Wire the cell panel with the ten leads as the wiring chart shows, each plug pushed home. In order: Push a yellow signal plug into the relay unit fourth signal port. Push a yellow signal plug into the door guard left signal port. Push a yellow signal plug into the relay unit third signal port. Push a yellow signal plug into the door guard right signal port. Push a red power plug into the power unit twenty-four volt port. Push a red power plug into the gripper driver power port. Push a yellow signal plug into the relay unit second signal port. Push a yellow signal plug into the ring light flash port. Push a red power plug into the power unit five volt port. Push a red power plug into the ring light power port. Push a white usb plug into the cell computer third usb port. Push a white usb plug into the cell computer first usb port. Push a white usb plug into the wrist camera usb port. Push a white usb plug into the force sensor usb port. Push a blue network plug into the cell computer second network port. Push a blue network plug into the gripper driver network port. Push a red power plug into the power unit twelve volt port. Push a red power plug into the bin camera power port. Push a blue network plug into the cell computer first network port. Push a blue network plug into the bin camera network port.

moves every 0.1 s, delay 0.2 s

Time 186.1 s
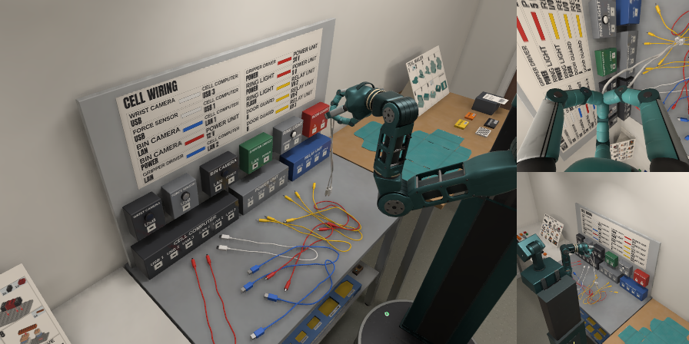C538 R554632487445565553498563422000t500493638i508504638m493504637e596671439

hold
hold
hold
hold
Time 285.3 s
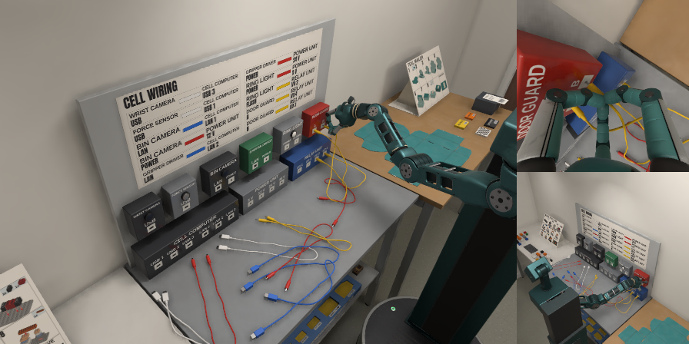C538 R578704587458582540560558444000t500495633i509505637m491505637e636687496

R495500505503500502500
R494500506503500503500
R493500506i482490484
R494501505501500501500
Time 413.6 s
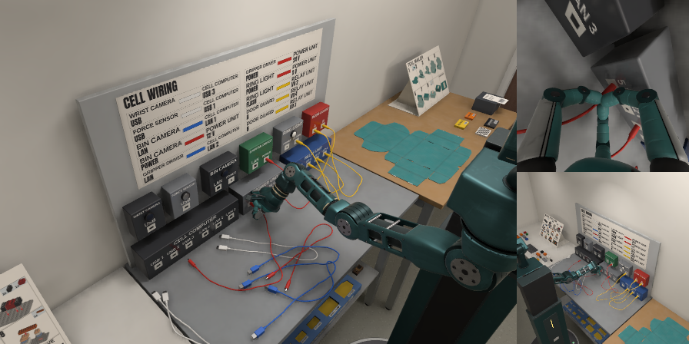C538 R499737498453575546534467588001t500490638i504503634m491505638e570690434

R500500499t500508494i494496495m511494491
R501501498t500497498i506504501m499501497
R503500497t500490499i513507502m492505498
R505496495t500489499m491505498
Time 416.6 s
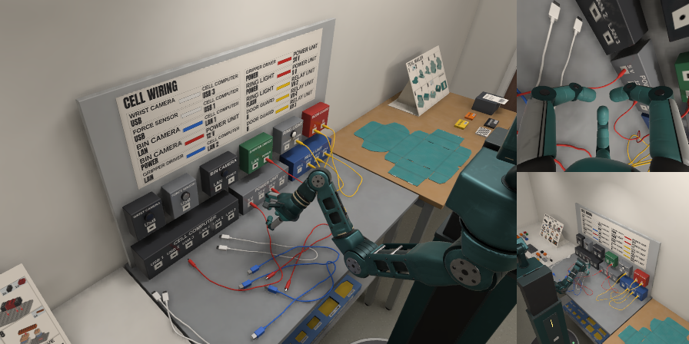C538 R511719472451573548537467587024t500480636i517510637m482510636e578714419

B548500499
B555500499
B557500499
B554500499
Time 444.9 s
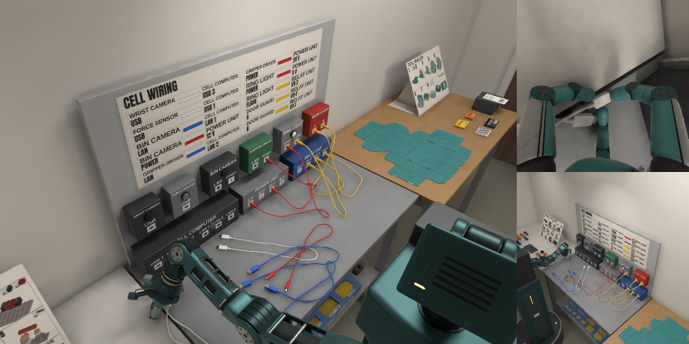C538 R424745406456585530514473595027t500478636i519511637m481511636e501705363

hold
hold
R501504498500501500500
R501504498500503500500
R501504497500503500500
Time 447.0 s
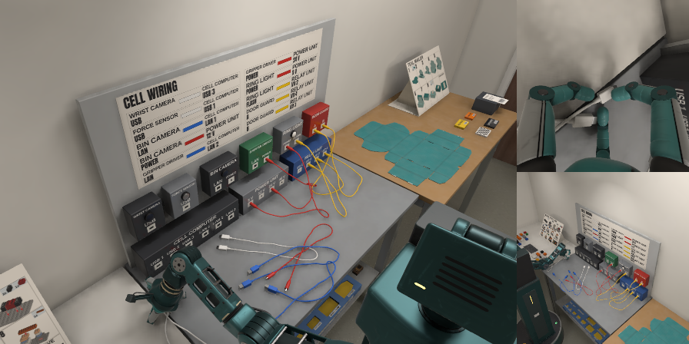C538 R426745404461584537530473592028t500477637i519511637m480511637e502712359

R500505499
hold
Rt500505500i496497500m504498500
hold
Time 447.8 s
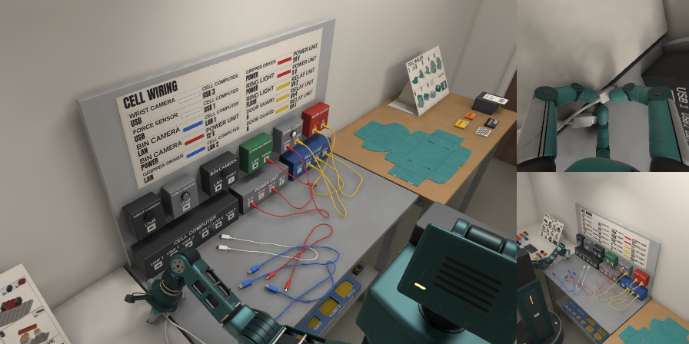C538 R426745403463585537532474591020t500482636i516509637m483510636e502712358

Rt500504500i495497500m504498501
R500503499t500502500i498499500m501499501
Rt500502498i496498497m504498497
Rm504497496
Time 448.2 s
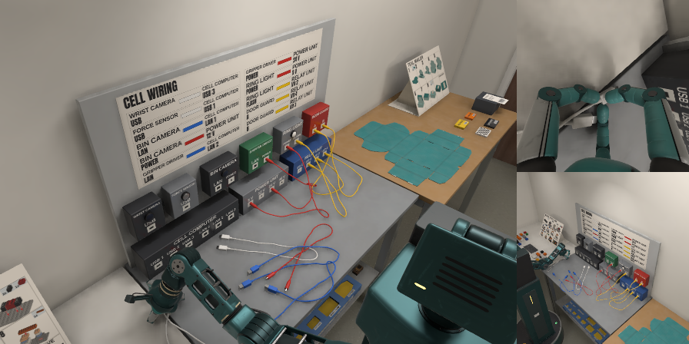C538 R427745403463585538532473591012t500486637i511506637m486508636e502712358

Rt500504497i496498497m506496496
Rt500504498i498499500
R500500499i498499500
R500496499t500505497m505497497
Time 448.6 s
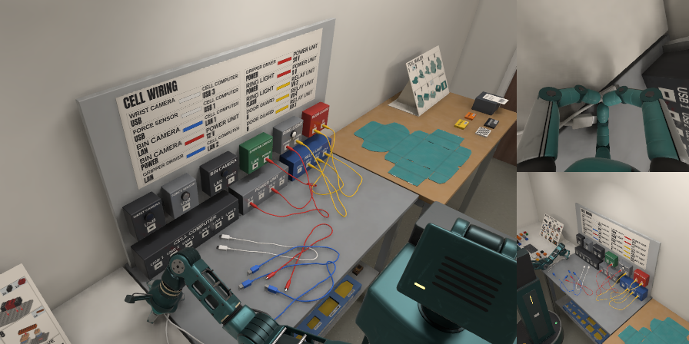C538 R427746403463585538532473591007t500487636i507504634m488507635e502713358

R501491500i497498499m505496497
R502485499t500505497i494497497m506497497
R502483499t500505496i495497496m506496496
R502483498t500506496i495497496m507496495
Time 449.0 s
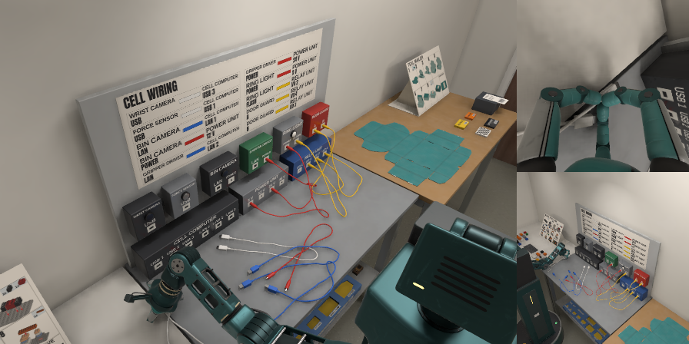C538 R426744403463585537532474591003t500489636i506503634m490506634e502712358

R501487498t500507496i495497496m508495495
R500494499t500508495i494497495m509495494
Ri493496495
Rt500509494i492496494m510494493
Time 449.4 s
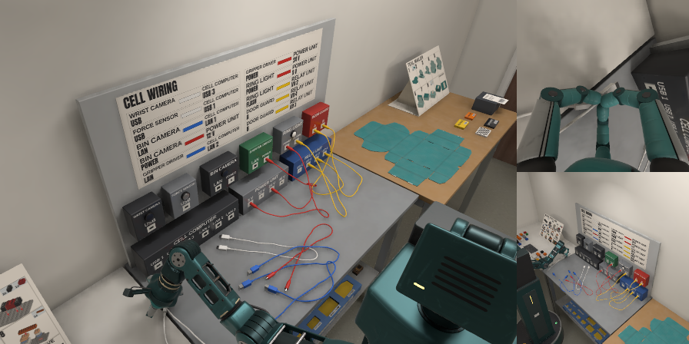C538 R427737402463585537532474591002t500489636i504502633m490506635e501711359

Rm511494492
hold
R502496500
R504489501
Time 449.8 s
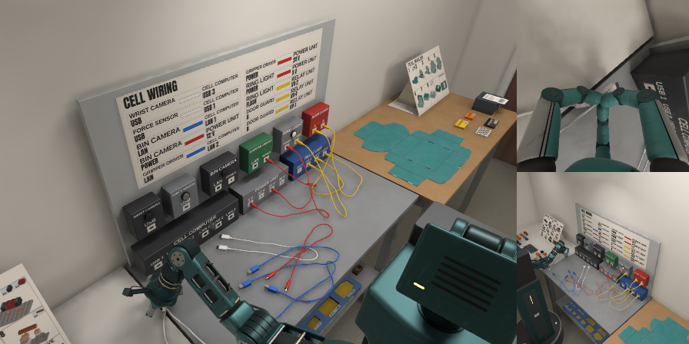C538 R427737402463585537532474591001t500489636i504502634m490506635e501710359

R508478502501500502500
R514466503502500504500
R523461508503501508500
R533464517505504514500t500510493i491495492m512493491
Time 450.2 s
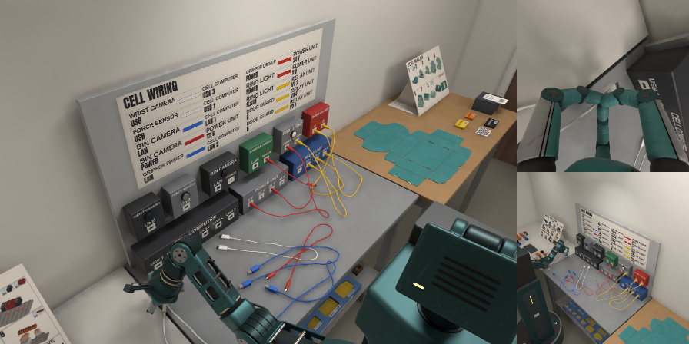C538 R429732403462584538532474591001t500489636i504502634m490506635e501710360

R540476525506504515500t500511492i489494491m514492490
R544492532506502511500t500513491i488493489m515491488
R541508537505500504500t500513490i487493488m516491487
R535521540504498499500t500512491i489493490m515492488
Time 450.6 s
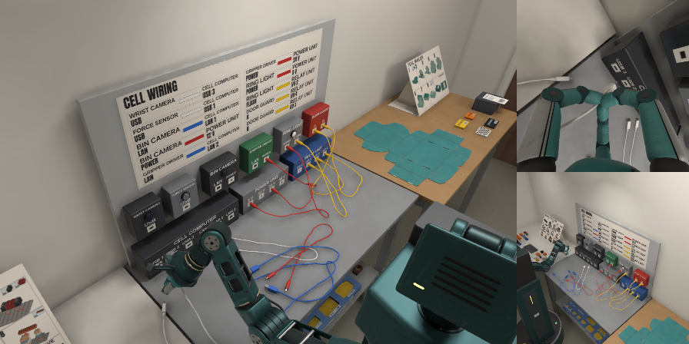C538 R442717410449574545540474588001t500489636i504502634m490506636e510715365

R524532539501495494500t500510493i491495493m512493491
R514539538498492489500
R503535534497491488500t500511492i490494491m513492490
R493524529497494492500t500513491i488493489m515491488
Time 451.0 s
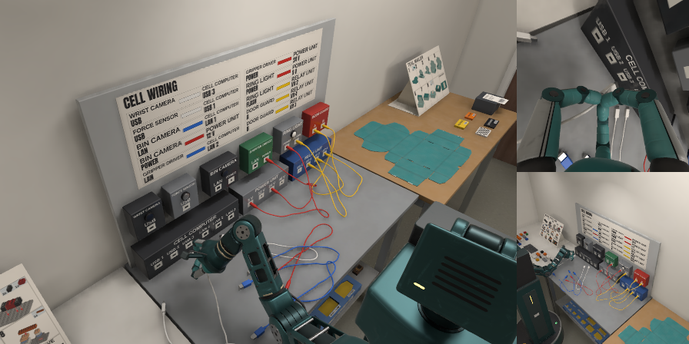C538 R456725427447571547537470588001t500489637i504502634m490506636e522718371

R488513522498497496500t500514489i487492487m517490486
R489505514
R492501507i486492487
Rt500513491i488493489m515491488
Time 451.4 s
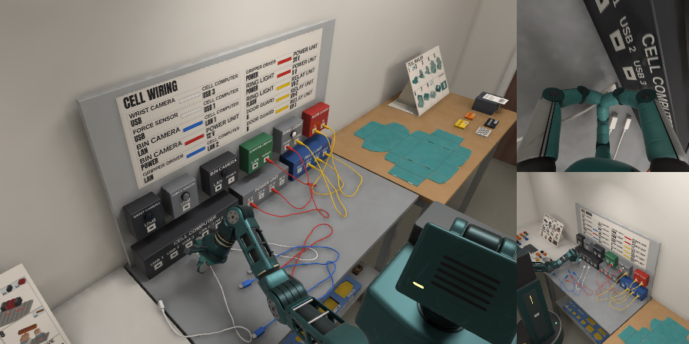C538 R455737440452579538525470592001t500489637i504502635m490506636e519704379

Rt500511493i491495492m512493491
hold
Rt500511492m513493490
Ri490494491
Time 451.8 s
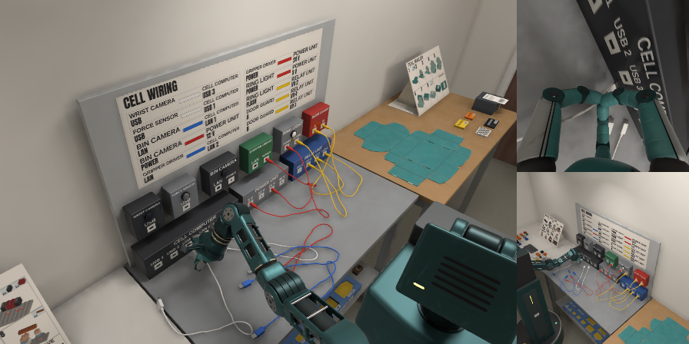C538 R453737442453579539524470592001t500489637i504502635m490505636e518700380

R500500500
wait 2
R499499501502499499500
R498499501505498499500
R497499502508497499500
R497500503510496499500
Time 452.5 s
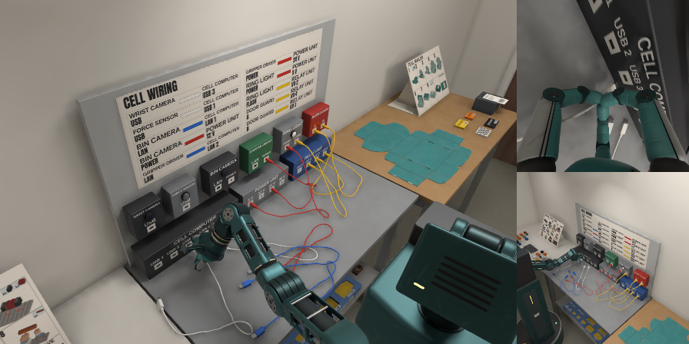C538 R453737442453579539524468592001t500489637i504502635m490505636e517700380

R496499503509496499500
R496500503506498499500
R496500503503499500500
R496500503
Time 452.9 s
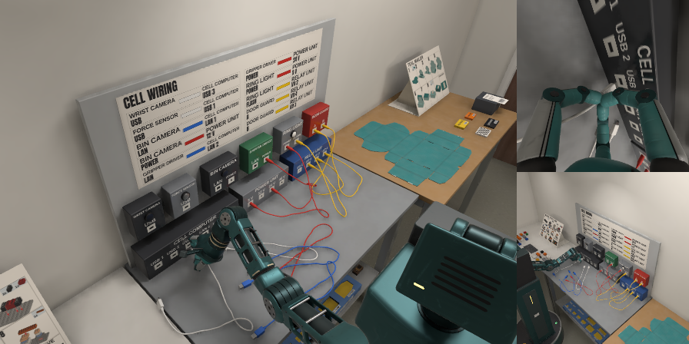C538 R451737443451574547518457588001t500489637i504502635m491505636e517703378

R497499504
R497499504
R496499504
R495499505t500513490i488493489m515491488
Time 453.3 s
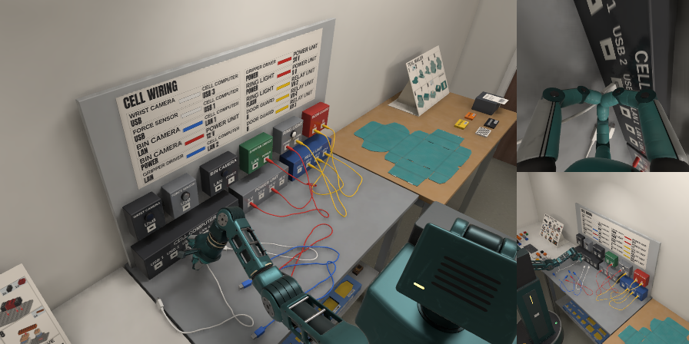C538 R449737445451573548518454587001t500489637i504502635m490505636e516702378

R494500506t500514489i487492487m516491486
R493500507i486492487m517490486
hold
hold
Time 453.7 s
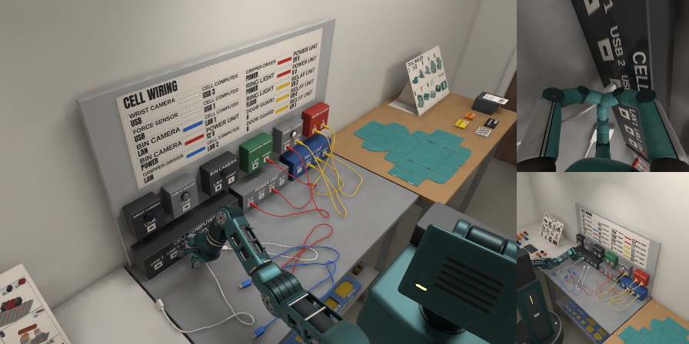C538 R449736445451573548518455587001t500489637i504502635m490506636e515699379

hold
hold
R498500501
R501500499t500511492i491495492m513492490
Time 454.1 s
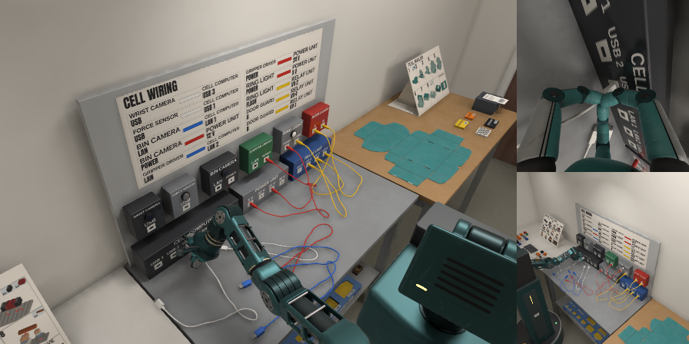C538 R448737446451573548517455587001t500489637i504502635m490506636e515697380

R502501498t500500496i503501498m502499496
R503500497t500491500i512507501m493504500
R505496495t500490501i513508502m492505500
R506492494t500491501
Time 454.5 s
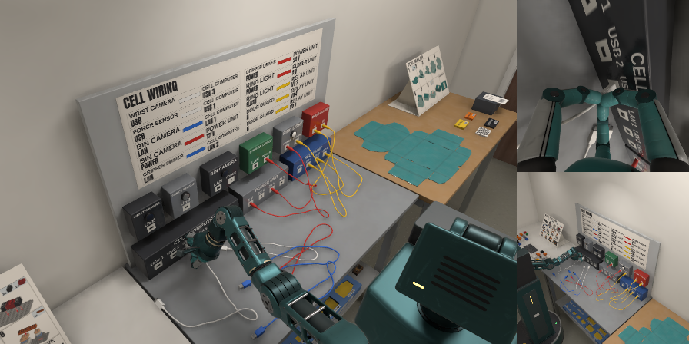C538 R448737446451573548518454587001t500489637i504502635m491505636e515700379

R509489491t500497500
R514487487t500500499
R520485484502502503500
R524483484505504506500
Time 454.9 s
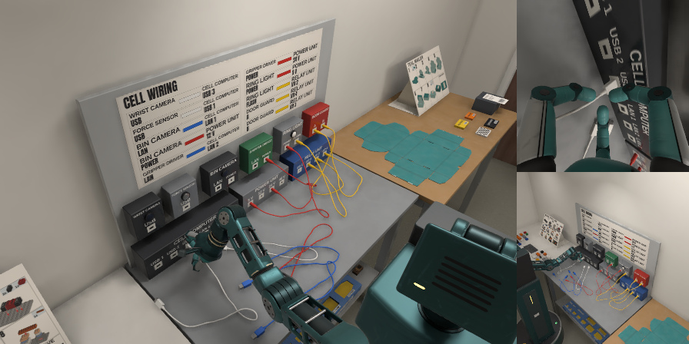C538 R451734443451573548518454587023t500479637i517510637m483510636e517704378

R529484485506506509500
R532485487507507512500
R533486488507506512500
R533486489505505511500
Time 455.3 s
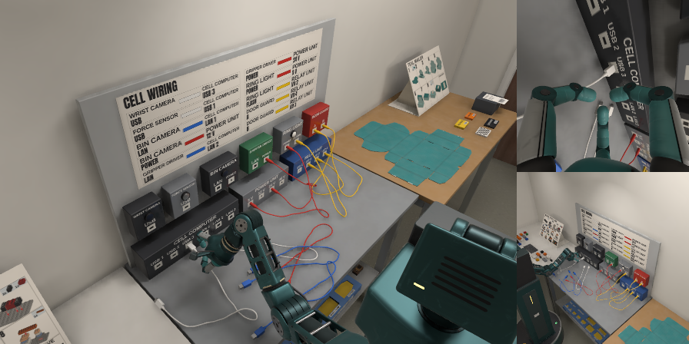C538 R461726437448565555526451583023t500480636i517510637m483510636e524717373

R525489492503503507500
R516493495501501503500
hold
R502500500500500501500
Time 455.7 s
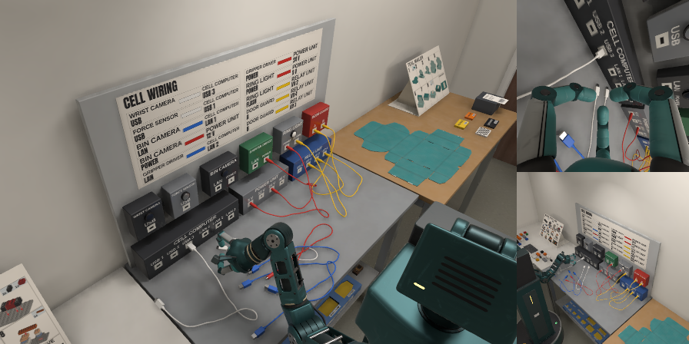C538 R475720432443553563540450577023t500480636i517510637m483510636e534728367

hold
hold
R501501503497502502500
R502502507492504505500
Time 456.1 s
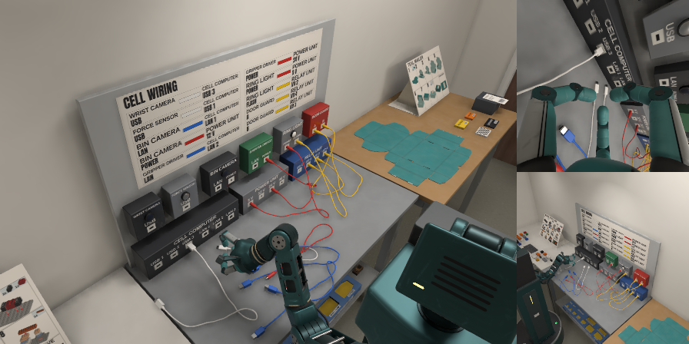C538 R477719432443552564541451577023t500480636i517510637m483510636e535729367

R504503511485506508500
R505503514479508511500
R505504515474512512500
R506504516471514513500
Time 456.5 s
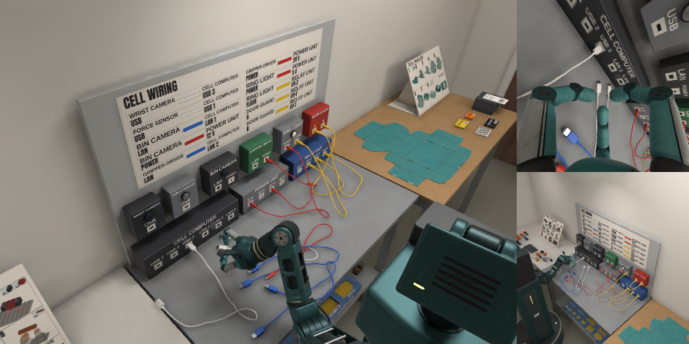C538 R477720435443556560548464580023t500480636i517510637m483510636e536727369

R505504515470516513500
R505504514470517512500
R505504514470518510500
R505504514470519508500
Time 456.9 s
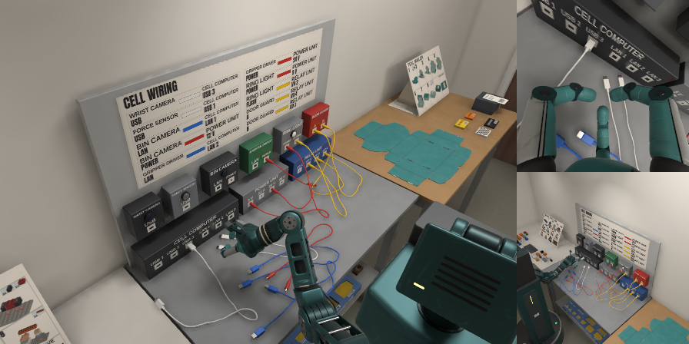C538 R479723441442568545567508574023t500480636i517510637m483510636e540722376

R504504514470520507500
R504506514470521506500
R503509515471521503500
R501512515473520502500
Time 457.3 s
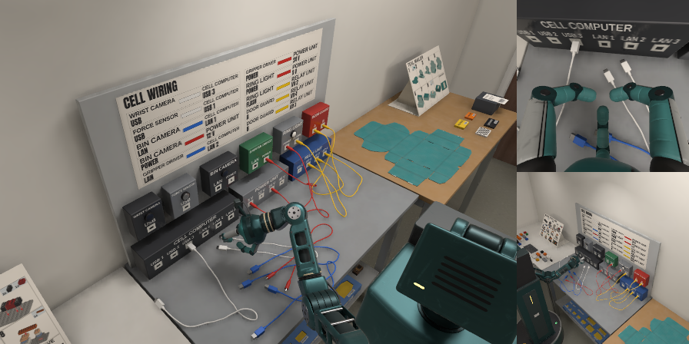C538 R481725447444578527580545539023t500480636i517510637m483510636e542716381

R496518513480516501500
R493523511487511500500
R492520506494505499500
R494514502
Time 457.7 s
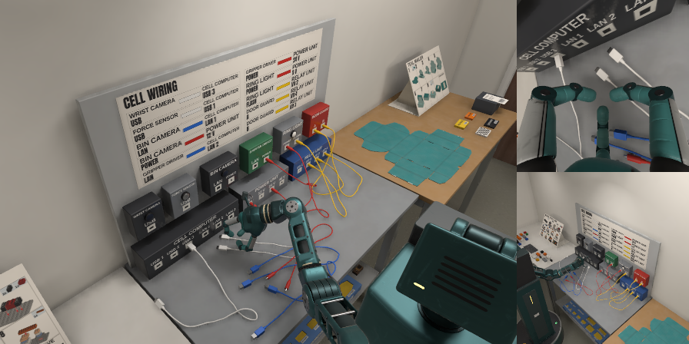C538 R481731453447584509584554495023t500480636i517510637m483510636e542710385

R497507501
R499502500
hold
hold
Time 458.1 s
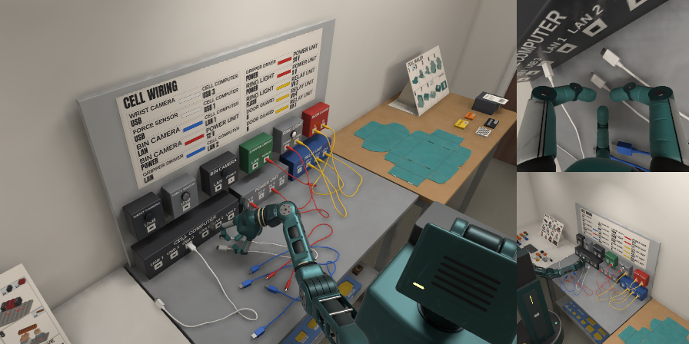C538 R479737454448585507584553488023t500480636i517510637m483510636e540709385

hold
R496503500
R492507501
R489510502
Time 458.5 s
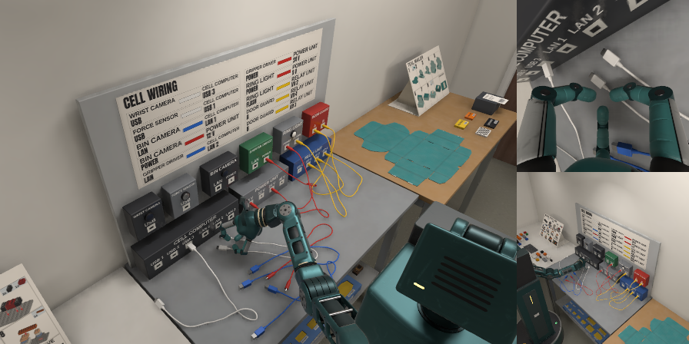C538 R479737454448585507584553488023t500480636i517510637m483510636e540709385

R489512502
R492513501
R496512501
R498509500
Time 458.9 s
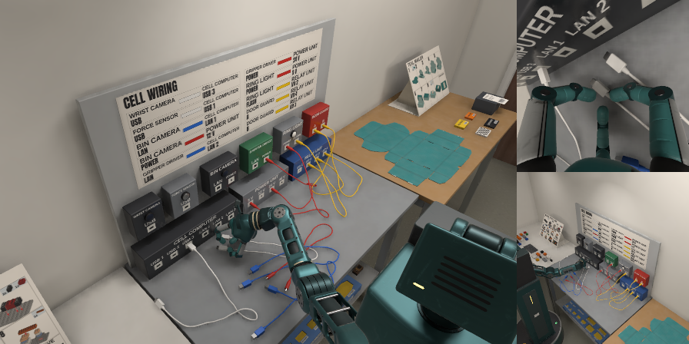C538 R474742455448585507584553488023t500480636i517510637m483510636e538707386

R499506500
hold
hold
hold
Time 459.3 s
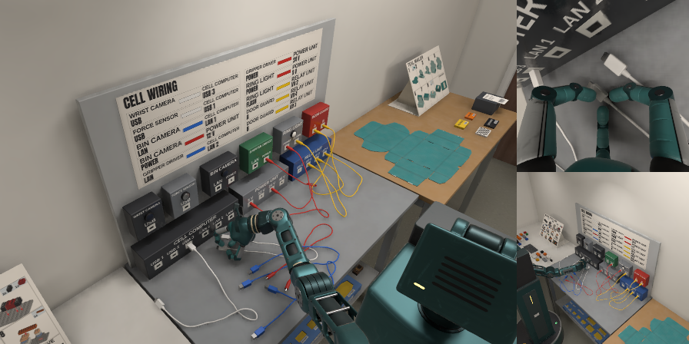C538 R473745455448585507584553489023t500480636i517510637m483510636e537706386

Rt500505500i496497500m504498500
hold
Rt500505500i496497500m504498500
Rt500504500i495497500m504498500
Rt500504500m504498500
Rt500504500i495497500m504498500
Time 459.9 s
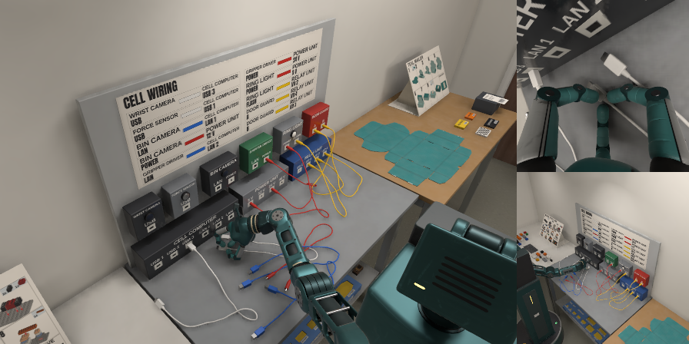C538 R473745455448585507584553489014t500485636i513508637m486508636e537706386

Rt500504500i495497500m504498500
Rt500504500i500500499m504498500
Rt500502498i496498496m504498497
Rt500505496i490495491m509495492
